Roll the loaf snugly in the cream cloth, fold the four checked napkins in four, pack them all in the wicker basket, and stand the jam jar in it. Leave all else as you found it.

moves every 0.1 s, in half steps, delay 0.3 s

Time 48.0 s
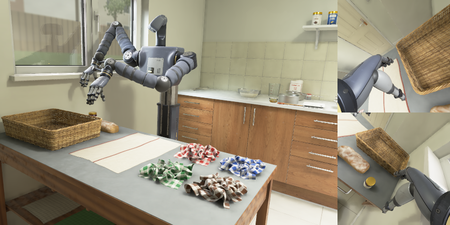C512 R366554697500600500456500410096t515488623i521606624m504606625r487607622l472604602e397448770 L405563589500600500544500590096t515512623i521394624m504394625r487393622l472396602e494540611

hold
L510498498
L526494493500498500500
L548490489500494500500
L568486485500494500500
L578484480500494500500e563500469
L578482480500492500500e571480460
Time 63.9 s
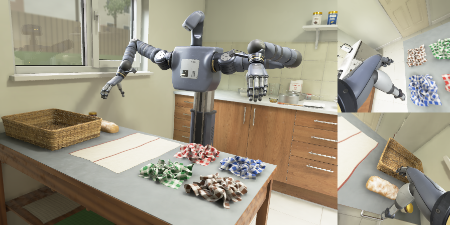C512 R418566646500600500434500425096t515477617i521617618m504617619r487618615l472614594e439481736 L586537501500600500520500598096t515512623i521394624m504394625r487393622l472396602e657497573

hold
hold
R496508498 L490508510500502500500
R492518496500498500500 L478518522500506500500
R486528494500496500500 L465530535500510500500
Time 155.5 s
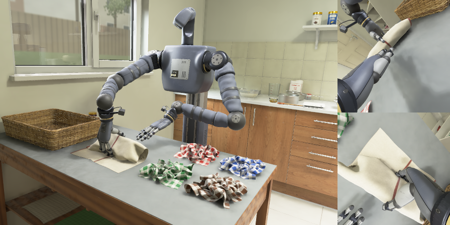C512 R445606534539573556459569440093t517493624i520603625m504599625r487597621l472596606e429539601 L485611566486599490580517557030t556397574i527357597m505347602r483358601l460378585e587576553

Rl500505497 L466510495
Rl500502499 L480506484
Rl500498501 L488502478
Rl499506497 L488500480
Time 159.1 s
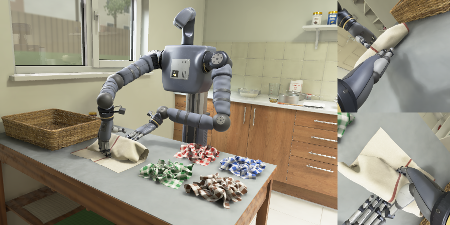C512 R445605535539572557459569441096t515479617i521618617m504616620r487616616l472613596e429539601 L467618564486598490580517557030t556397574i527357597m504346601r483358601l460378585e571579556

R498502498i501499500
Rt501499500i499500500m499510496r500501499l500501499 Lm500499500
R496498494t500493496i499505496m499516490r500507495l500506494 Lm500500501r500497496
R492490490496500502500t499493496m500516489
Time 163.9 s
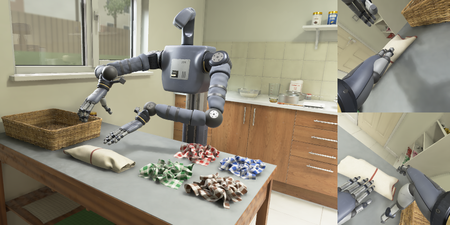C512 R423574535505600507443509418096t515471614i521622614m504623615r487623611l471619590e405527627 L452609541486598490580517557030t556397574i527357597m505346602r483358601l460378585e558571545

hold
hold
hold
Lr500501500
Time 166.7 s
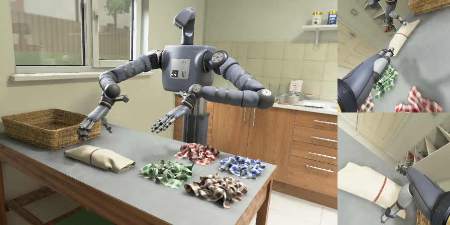C512 R427592518500600500444501417096t515471614i521622614m504623615r487623611l471619590e415537615 L511587530496600497586505550030t556397574i527357597m505346602r483359602l460378585e615543534

R508526490 L552486485r500497496
R506530494 L536490489502500498500
R502534498 L518494494
R500538500 L506498498
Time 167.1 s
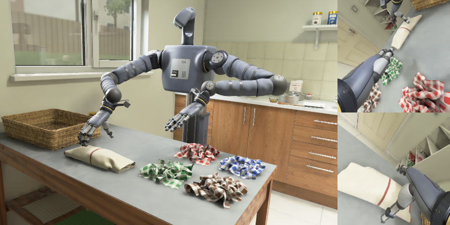C512 R429597515500600500444500417096t515471614i521622614m504623615r487623611l471619590e418538612 L526583526499600499586502550030t556397574i527357597m505346602r482358601l460378585e629526538

R498538500
R500536500
R504528504
R508520508
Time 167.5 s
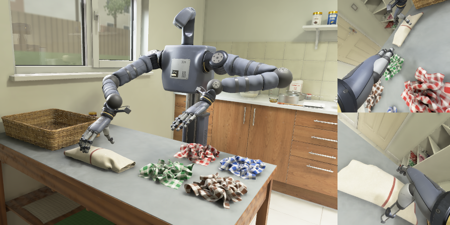C512 R430604514500600500444500417096t515471614i521622614m504623615r487623611l471619590e421541611 L531581524499600499586501550030t556397574i527357597m505346602r483358601l460378585e632520540

R510510514
R510502518
R510500520
R510500520e488498512
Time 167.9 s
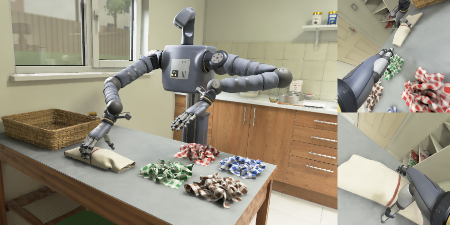C512 R430610514501600500444500417096t515471614i521622614m504623615r487623611l471619590e423544611 L531581524499600499586501550030t556397574i527357597m505346602r483358601l460378585e632520540

R510502516
R508500510
Ri500499500
hold
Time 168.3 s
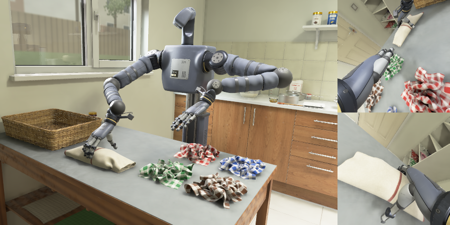C512 R433611518500600500444500417096t515471614i521622614m504623615r487623611l471619590e421545614 L531581524499600499586501550030t556397574i527357597m505346602r483358601l460378585e632520540

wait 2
Ri500499501m501499501
R500498500
R496494496
R492482492
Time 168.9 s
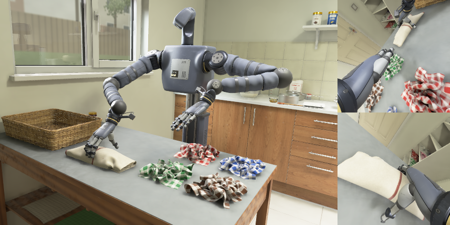C512 R434611520500600500444500417096t515472614i521622613m504623615r487623611l471619590e420545615 L531581524499600499586501550030t556397574i527357597m505346602r483358601l460378585e632520540

R492466490
R494452492m499500500
R498440498m499500499
R502438510
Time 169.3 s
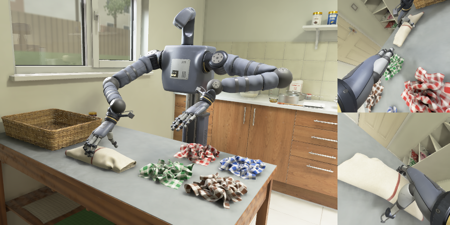C512 R433608518500600500444500417096t515472614i521621614m505622616r487623611l471619590e420544614 L531581524499600499586501550030t556397574i527357597m505346602r483358601l460378585e632520540

R505446524500498500500i500501500e474474519
R507462544500494500500e469480533
R509474564500490500500e463488551
R512484576500488500500e463494563
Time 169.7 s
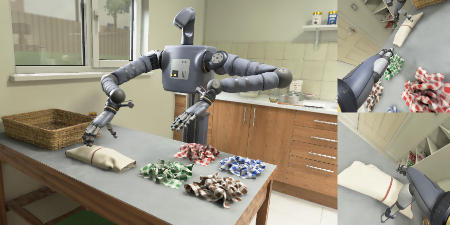C512 R433596519500600500444500417096t515472614i521621614m504622615r487623611l471619590e417540615 L531581524499600499586501550030t556397574i527357597m505346602r483358601l460378585e632520540

R512484580500488500500e467492563
R512484580502490500500e471490563
R512486578502490500500e473490563
R512486576500488500500e475488565
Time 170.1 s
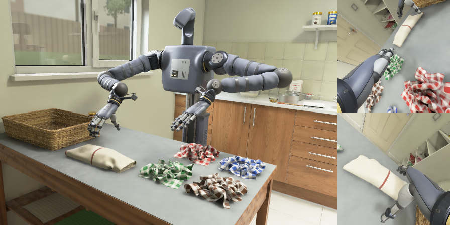C512 R435591533500600499450499413096t515472614i521622614m504622615r487623611l471619590e410537625 L531581524499600500586501550030t556397574i527357597m505346602r483358601l460378585e632520540

R512486578502488500500e477486567
R512484580502488498500e482484568
R514486580502488498500e484482568
R512486570500490500500e487480560
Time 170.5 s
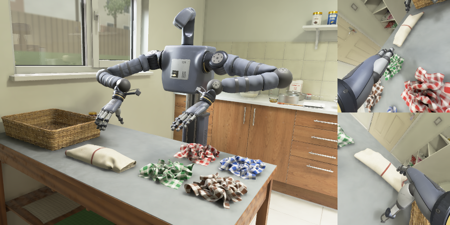C512 R437587550499600499457499410096t515472614i521622614m504622615r487623611l471619590e404535639 L531581524499600500586501550030t556397574i527357597m505346602r483358601l460378585e632520540

R509490554500492500500
R505494534
R502498516502498500500
hold
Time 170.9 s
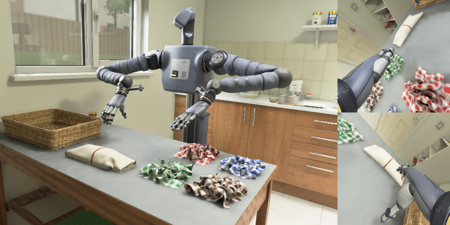C512 R440584566500600499465499406096t515472614i521622614m504622615r487623611l471619590e400531653 L531581524499600499586501550030t556397574i527357597m505346602r483358601l460378585e632520540

hold
Rl500500501
Rt500501501i500498502m500500501r500499500
Rt500505504i501493505m501496504r500481506l500494506
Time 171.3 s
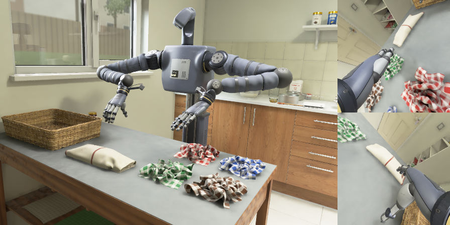C512 R440584569500600500466500406096t515472614i521622614m504622615r487623611l471619590e400530657 L531581524499600499586501550030t556397574i527357597m505346602r483358601l460378585e632520540

Rt501510507i502489508m502490507r500440498l502463516
Rt501513507i502487507m502486508r502426473l506430501
Rt502511505i501490505m502488506r503445454l507431468
Rt499507503i501494503r503477459l505462454
Rt499503501l501492471 Lr500501500
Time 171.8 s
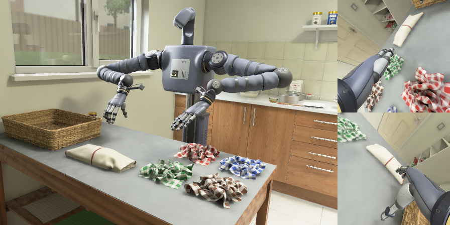C512 R440584569500600500466500406096t515476618i522616619m505618619r487596617l472607600e400530657 L531581524499600499586501550030t556397574i527357597m505346602r483358601l460378585e632520540

Rm500500501l501499492 Lr500497496
Rr500500498l501500496
Rr500500499l501500498 Lt508506504i500504505m500502502r500496495
Rl500500498 Lt522529519i499512513m501512510r500517511l500506506
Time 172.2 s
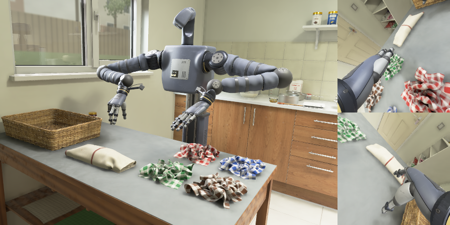C512 R440584569500600500466500406096t515487623i524606624m507606625r490540569l478539563e400530657 L531581524499600499586501550030t556397574i527357597m505346602r483359602l460378585e632520540

Rl500500499 Lt516559537i498527522m501525518r503567516l505536519
Lt484583545i498528520m502539519r506596484l514572505
Lt445586532m501531513r506574454l517573471
Lt445559513i499513506m501521505r503532451l508544457
